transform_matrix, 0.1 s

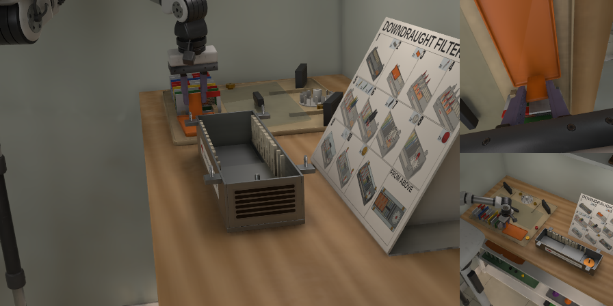R 621 81 857, 0 18 -98, -100 -5 0, 31. Base. Camera 483 -1541 1232, 12 94 -30, 99 -15 -6
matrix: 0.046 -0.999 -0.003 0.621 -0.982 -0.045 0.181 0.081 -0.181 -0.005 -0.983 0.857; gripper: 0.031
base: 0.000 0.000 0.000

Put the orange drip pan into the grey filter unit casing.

matrix: 0.046 -0.999 -0.003 0.621 -0.982 -0.046 0.181 0.081 -0.181 -0.005 -0.983 0.859; gripper: 0.000
